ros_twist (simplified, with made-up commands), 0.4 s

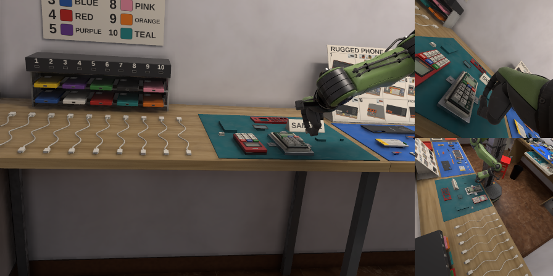R 221 -535 61, -28 -23 -93, -26 -92 31, 1, tips 18 34 106, 19 56 108, 7 45 64, -10 42 57. Base. Camera 903 285 355, -40 -86 -31, -92 39 7

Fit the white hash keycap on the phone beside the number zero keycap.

twist: {linear: {x: 0.000, y: 0.000, z: 0.000}, angular: {x: 0.00, y: 0.00, z: 0.00}}
gripper: {position: 0.000}
thumb: {thumb_x: 0.000, thumb_y: 0.000, thumb_z: 0.000}
index: {index_x: 0.000, index_y: 0.000, index_z: 0.000}
middle: {middle_x: 0.000, middle_y: 0.000, middle_z: 0.000}
ring: {ring_x: 0.000, ring_y: 0.000, ring_z: 0.000}
cmd_vel: {linear: {x: 0.002, y: 0.000}, angular: {z: 0.005}}
